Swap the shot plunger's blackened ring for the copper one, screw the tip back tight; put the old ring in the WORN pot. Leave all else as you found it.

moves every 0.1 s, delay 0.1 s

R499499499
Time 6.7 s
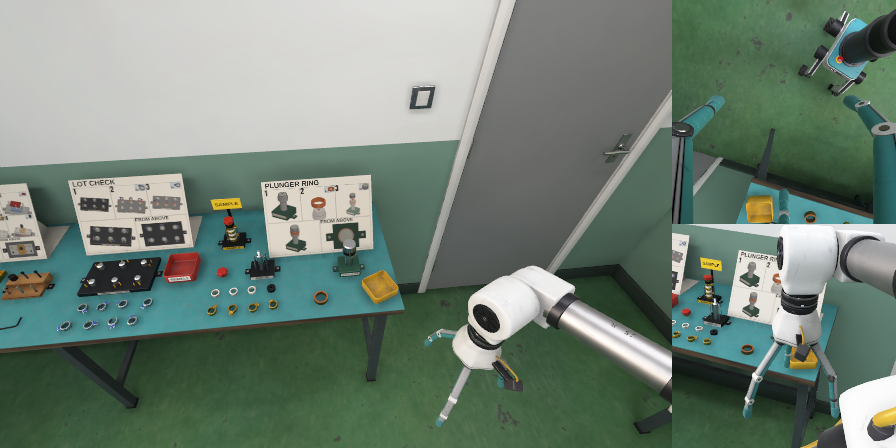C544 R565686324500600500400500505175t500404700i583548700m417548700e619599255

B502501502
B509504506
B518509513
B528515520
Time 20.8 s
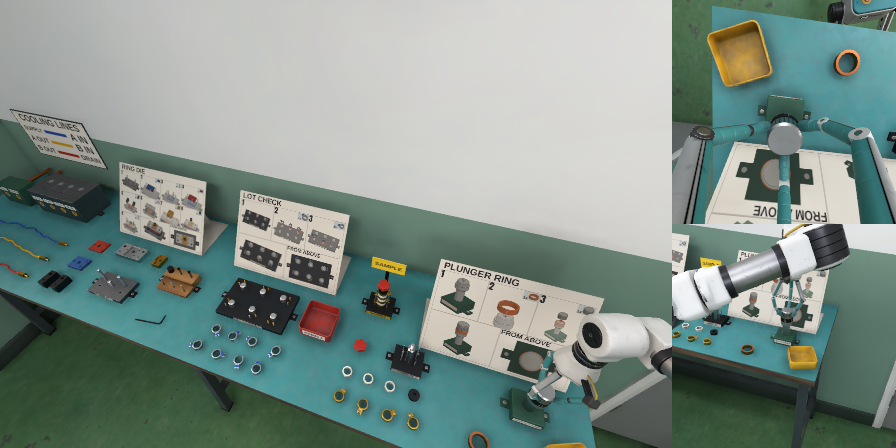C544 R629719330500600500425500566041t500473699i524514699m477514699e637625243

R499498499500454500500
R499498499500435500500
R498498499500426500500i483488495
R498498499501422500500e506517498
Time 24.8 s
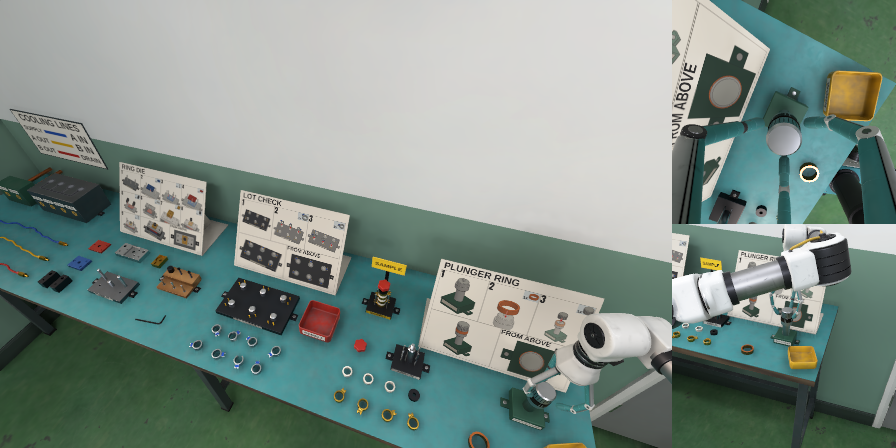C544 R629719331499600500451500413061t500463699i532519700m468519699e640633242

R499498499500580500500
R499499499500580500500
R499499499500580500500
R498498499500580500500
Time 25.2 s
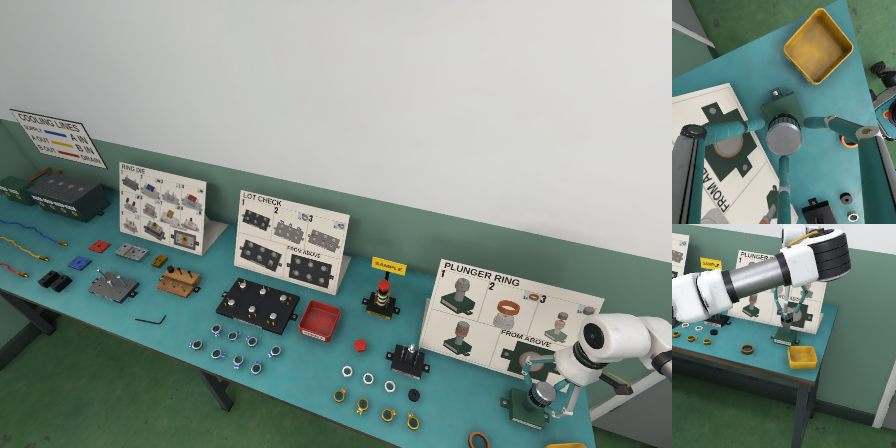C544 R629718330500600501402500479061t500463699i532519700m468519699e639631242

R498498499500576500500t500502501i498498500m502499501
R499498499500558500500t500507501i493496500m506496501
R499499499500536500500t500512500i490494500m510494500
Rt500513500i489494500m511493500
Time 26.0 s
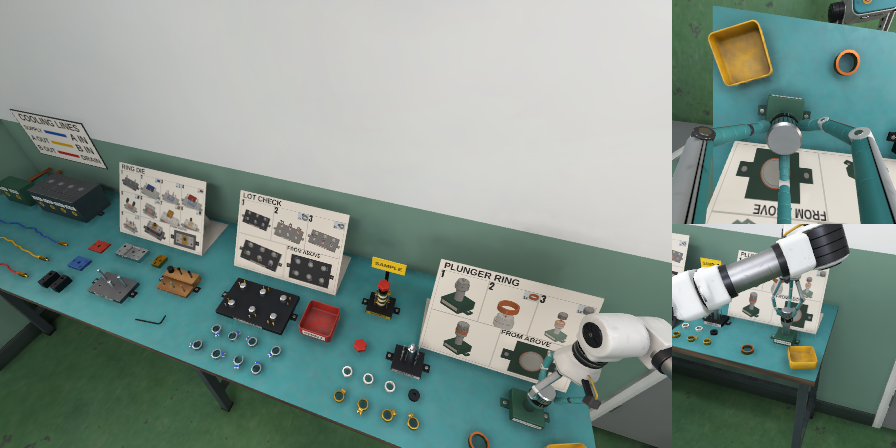C544 R629719330500600500425500566043t500473700i525514699m476514700e637625243

hold
R499498499500496500500
R499498499500477500500e504510499
R499498499500454500500
R499498499500435500500
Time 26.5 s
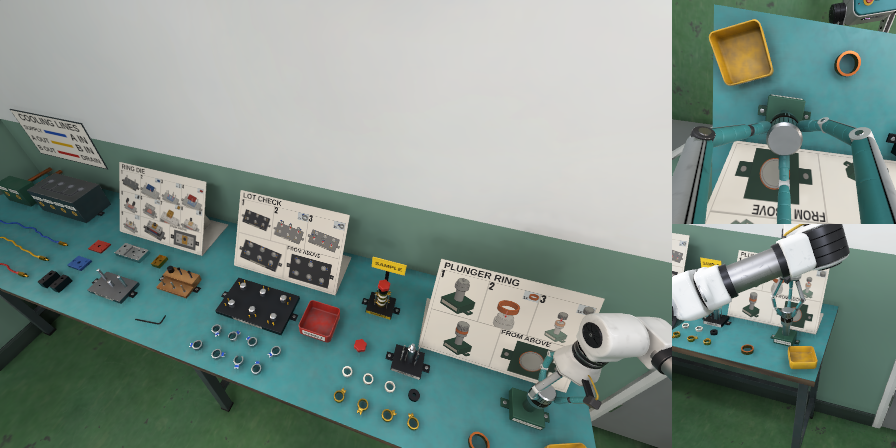C544 R629719330500600500422500563041t500474699i524514699m476513699e637625243

R499498499500425500500
R499498499500422500500
R498498499500421500500e506517498
R498498499500420500500i484489495m518491495
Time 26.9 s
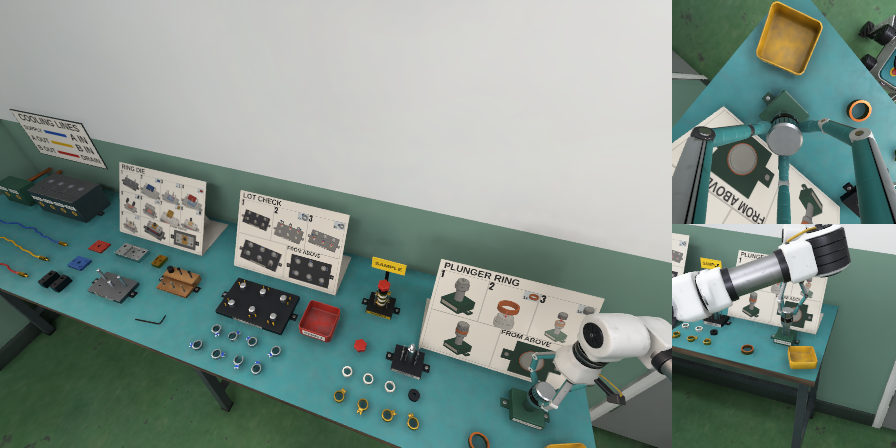C544 R629719330500600500400500497041t500474699i523515699m476513699e639629243

R498498499500420500500
R498498499500420500500
R499498499500420500500
R499498498501420500500
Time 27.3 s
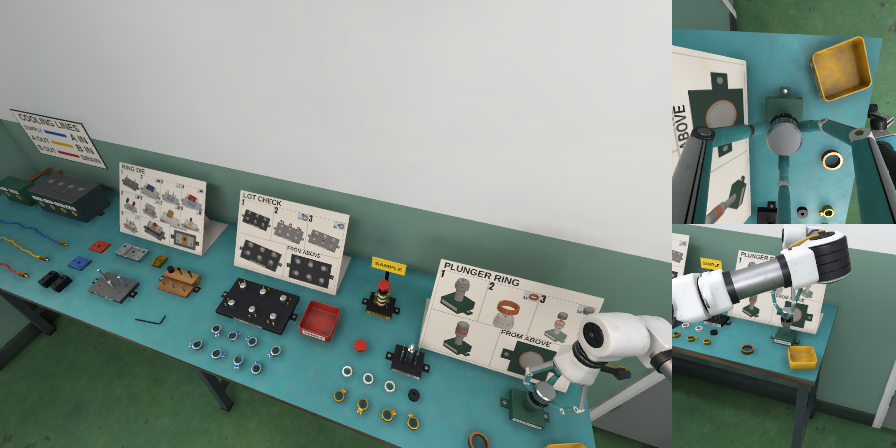C544 R629719331500600500435500424041t500474699i524514699m476514699e640633242

R499498498501420500500
R499498498501419500500e503511499
R499498498500419500500
R499498499500420500500
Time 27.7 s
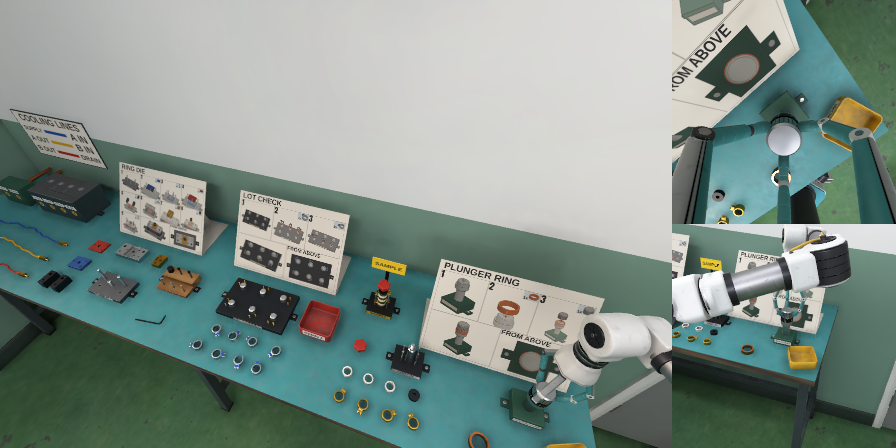C544 R629719330499600500513500401041t500474699i523514699m476513699e640635242

R499498499500420500500
R499498499500420500500e502509501
R499498499501420500500
R499498499501420500500
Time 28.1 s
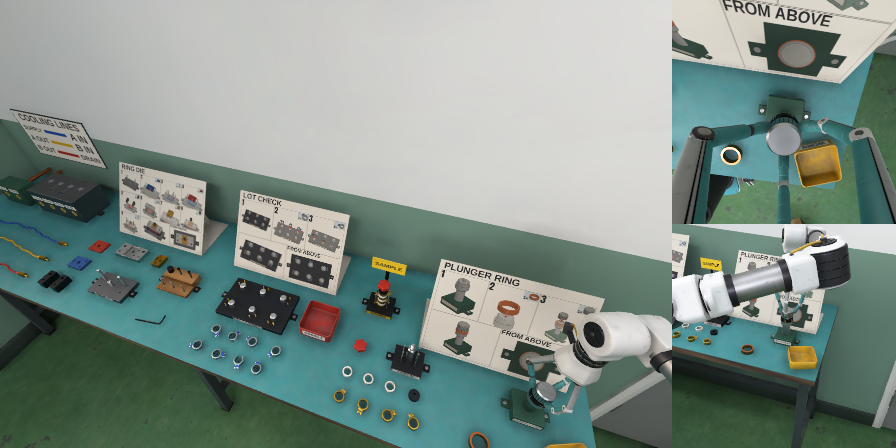C544 R629718330499600499582500443041t500474699i523514699m476513699e641636242

R499498499501420500500
R499498499500420500500i485490495m519492494
R499498499500423499500t500510498i488492497m514494496
R499498499500442500500t500503499i496497499m505498499
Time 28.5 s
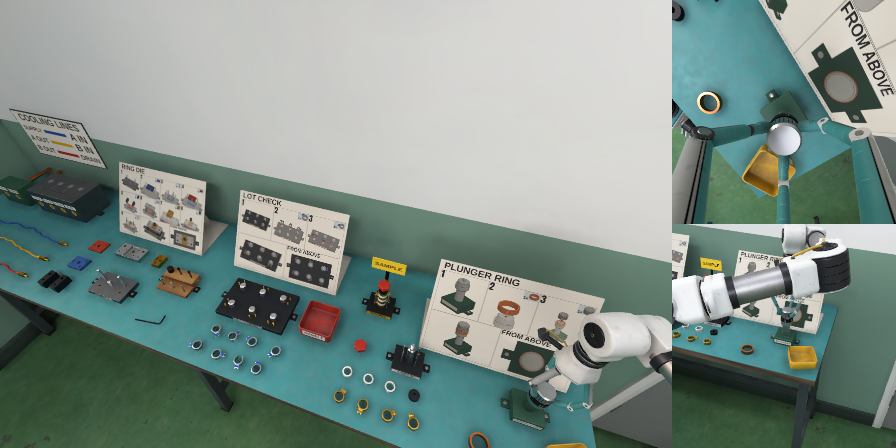C544 R629718330500600500597500523041t500474699i523514699m476513699e641638242

R499498499500467500500t500499500i500501500m499500500
R499498499500506500500t500499500i501501500
R499498499500539500500t500499500i501501500m499501500e501503500
R499498499500563500500t500498500i502501500m498501500
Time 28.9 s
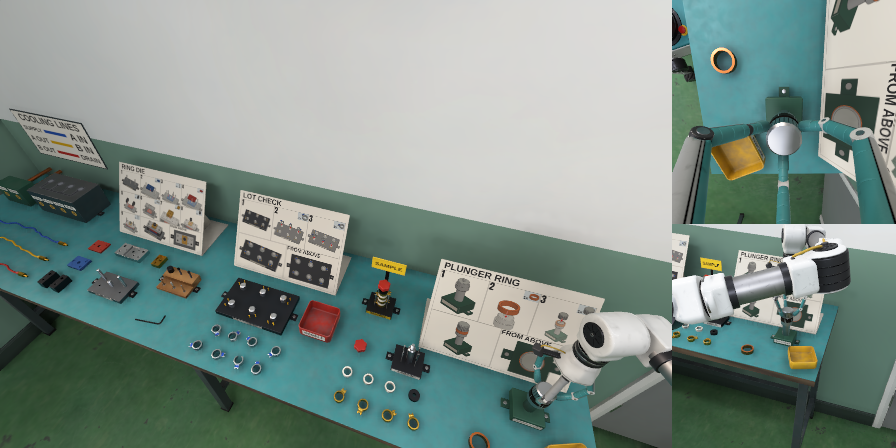C544 R629718330500600499577500564045t500472699i525515699m475514699e641638242

R499499499500574500500t500494500i505503500m495503500
R499499499500578500500t500492500i506503500m494504500
R499498499500579500500t500494500
R499498499500580500500
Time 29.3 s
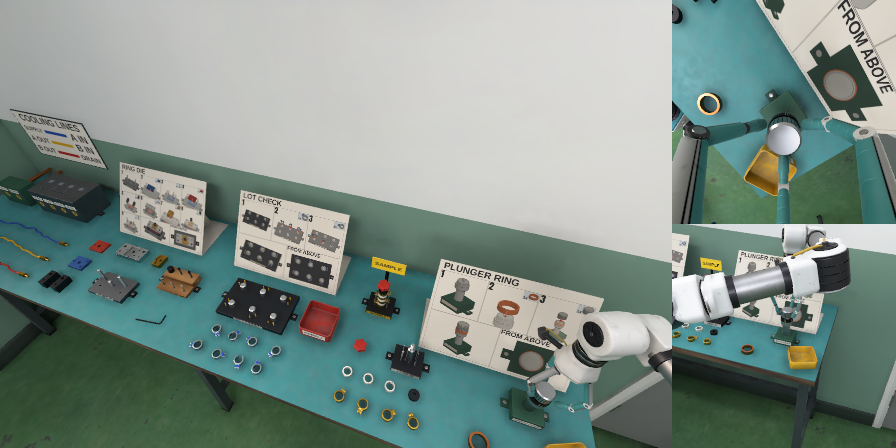C544 R629719331500600499600500500056t500465699i529517699m470517699e641638243

R499498498500580500500
R499499498500580500500i501500500e499497500
R498499499500580499500
R499498499500580499500e499497500
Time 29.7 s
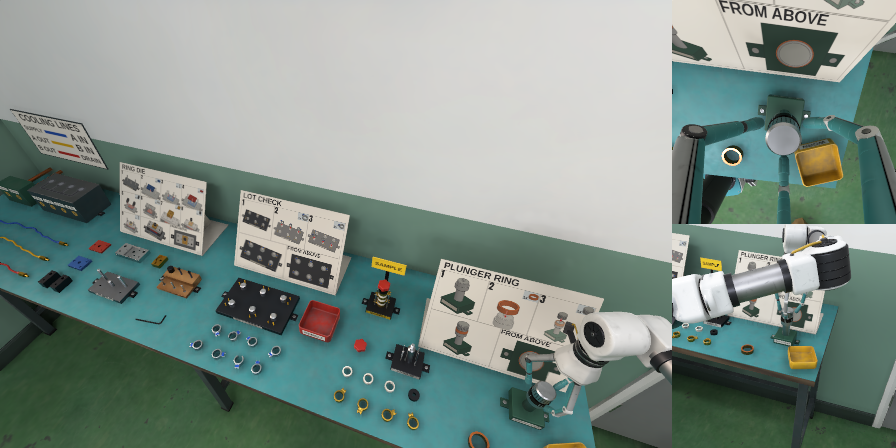C544 R629718331499600500567500426061t500463699i531518699m468518699e641636242

R499498499500580499500
R499498499500580500500
R499498499500580500500e499496500
R498499499500580500500
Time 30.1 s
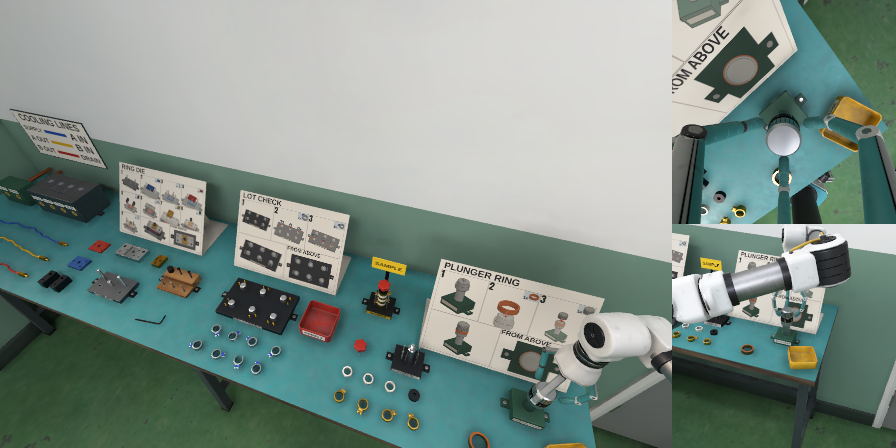C544 R629718330500600500490500400061t500463699i532518699m468518699e640634242

R498499499500580500500
R498499499500580500500
R499498498500580500500e498494501
R499498499500580500500
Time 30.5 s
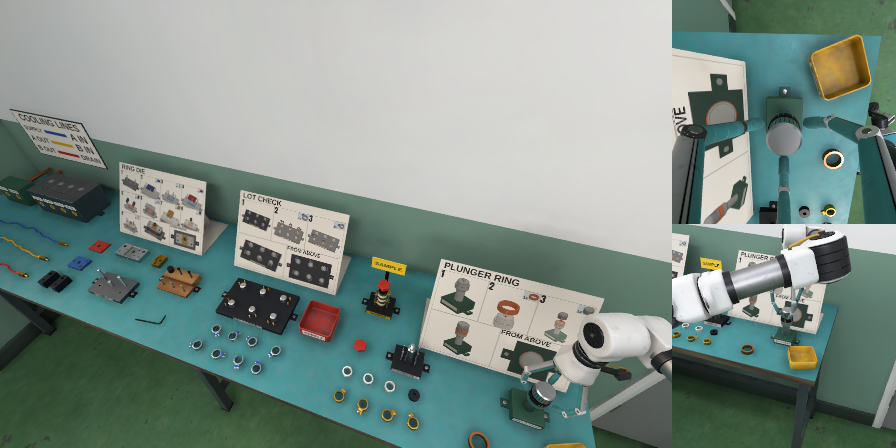C544 R629718330500600500419500441061t500463699i532518699m468518699e640632242

R499498498500580500500
R499498499500580500500
R499498499500576500500t500502500i498499500m502499500
R499498499500558500500t500508500i493496500m507496500
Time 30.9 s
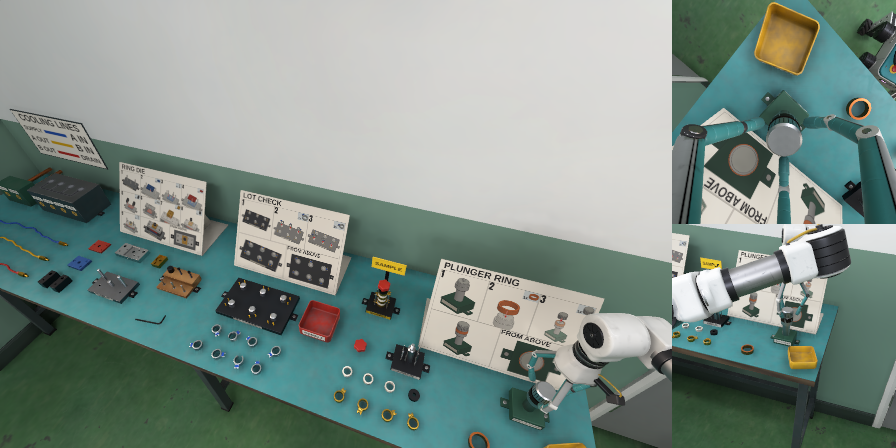C544 R629718330500600500402500520061t500463699i532518699m468518699e638628242

R499499499500536500500t500511500i490494500m510494500
Rt500512500i490494500m510494500
Rt500501500i498499500m502499500
Rt500505498i491497497m507495497
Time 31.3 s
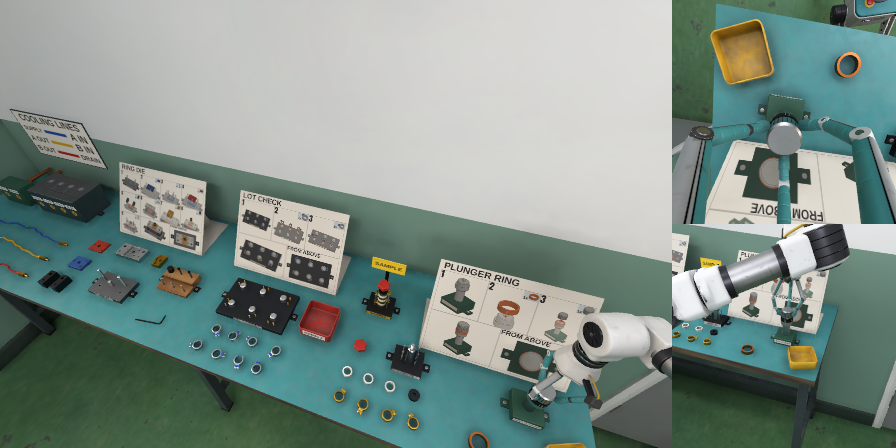C544 R629718331500600500424500565044t500472700i525513700m476514700e637625243

R499499499500501500500t500511496i485493495m514491495
Rt500513496i482491494m516490494
hold
R499498499500497500500i483491495m515490495
R499498499500478500500e504510499
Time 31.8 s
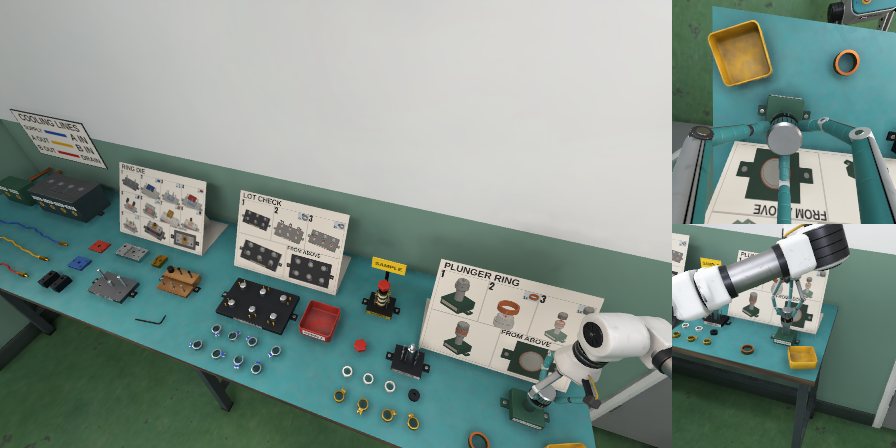C544 R629718330500600500425500566041t500473698i524513699m477514699e637625243

R499498499500457500500
R499498499500439500500
R499498499501430500500
R499498499501426499500i484489495m516492495
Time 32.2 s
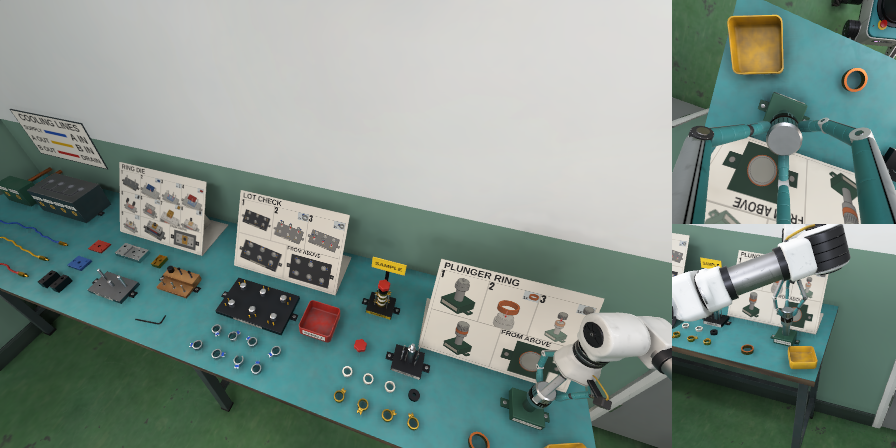C544 R629718331500600500408500539041t500473698i523514699m476513699e638628243

R499498499501425500500
R499498499500425499500e504513500
R499498499500425499500
R499498499500425499500
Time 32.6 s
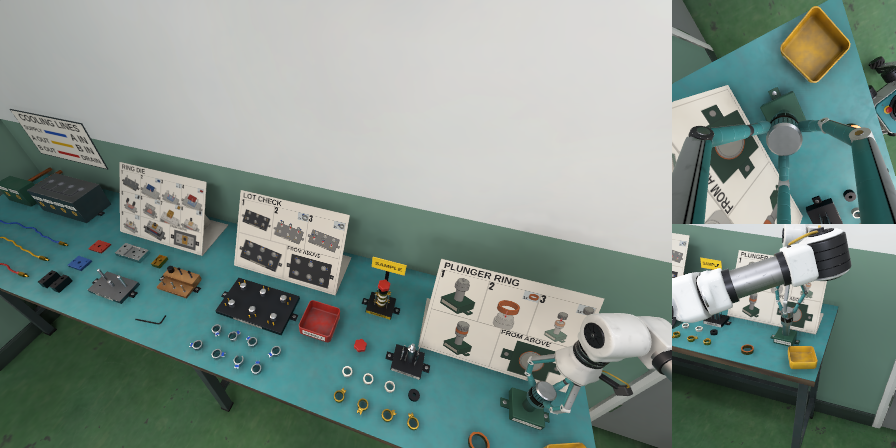C544 R629718331500600500407500463041t500473698i524514699m476513699e639631242

R499498499500424500500
R499498499500424500500
R499498499500424500500
R499498499500425500500e503511499
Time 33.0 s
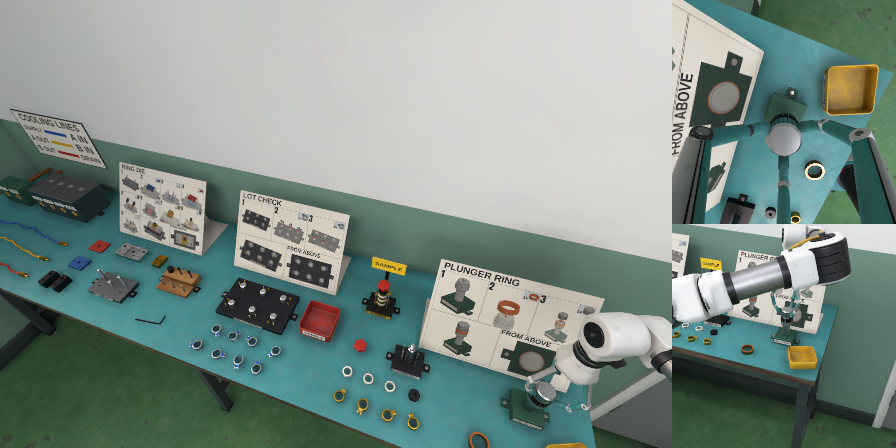C544 R629718330500600500461500408041t500473698i523514699m476513699e640633242

R499498498500425500500i485488495m518492495
R499498498500425500500
R499498499500424500500
R499498499501424500500
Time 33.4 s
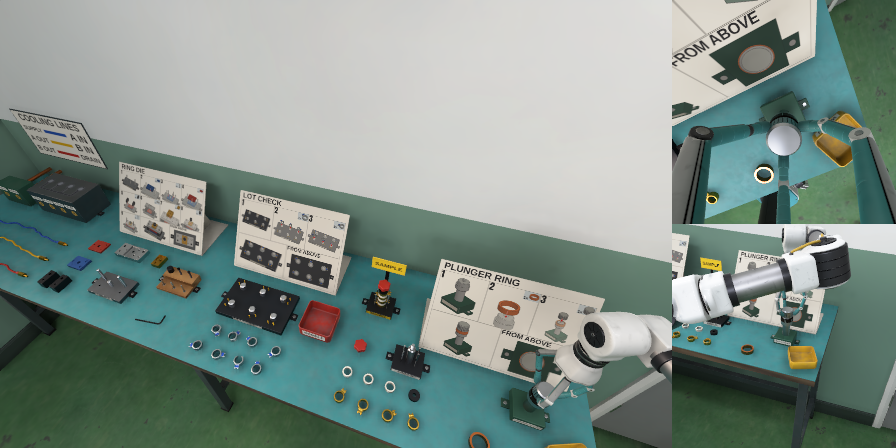C544 R629718330500600499537500407041t500473698i523513699m476513699e641635242

R499498499501424500500
R499498499500425500500
R499498499500425500500
R499497499500425500500e502508500
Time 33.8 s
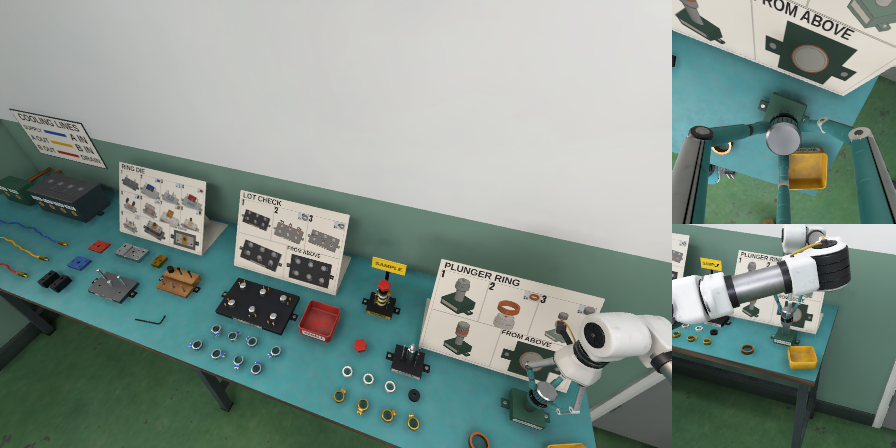C544 R629718330500600500592500461041t500473698i524513699m477513699e641637242

R499497499500424500500
R499496499500424500500
R499495499500424500500i485490495m516493495
R499495499500425500500
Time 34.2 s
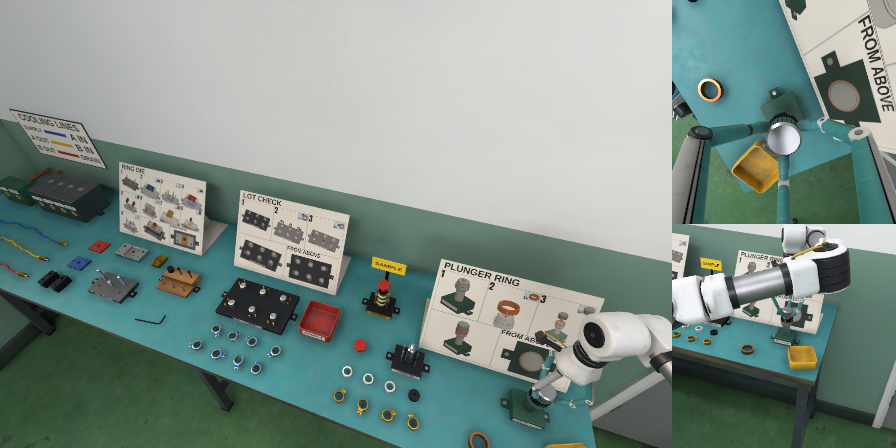C544 R629718330500600500592500538041t500472698i524513699m477513699e641638242

R499494499500428500500
R498495499500447500500
R498495499500468500500
hold
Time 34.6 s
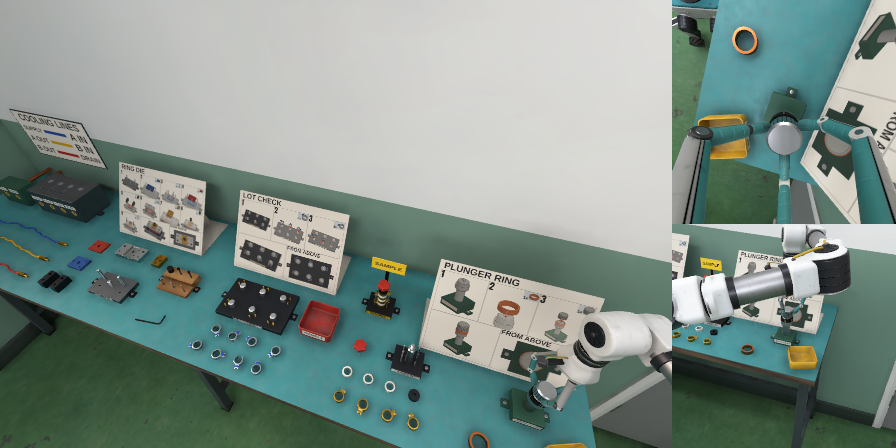C544 R629717330500600500542500591041t500473698i525513699m478514699e641639242

hold
Rt500511498i483491495m515491496
hold
R498496499
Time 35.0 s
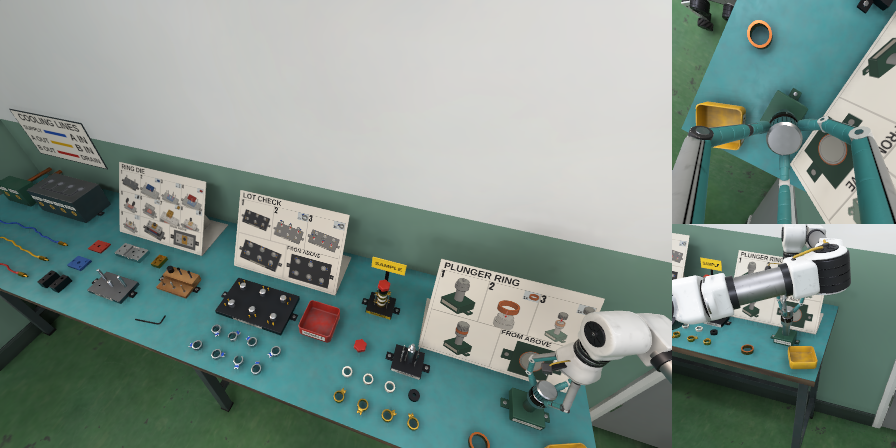C544 R629717330500600500531500595041t500473698i525513699m478514699e641639242

R495490499
R488483500
R472483504e496490509
R454485508e493484517
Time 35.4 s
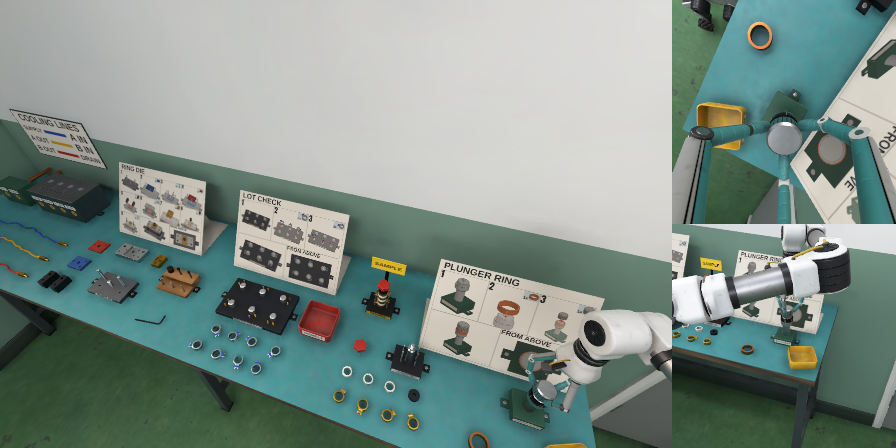C544 R628716330500600500531500595042t500473699i524513699m477513699e641638242

R440493511
R433499512
R436510511t500512497i485489495m513491495
R444524509
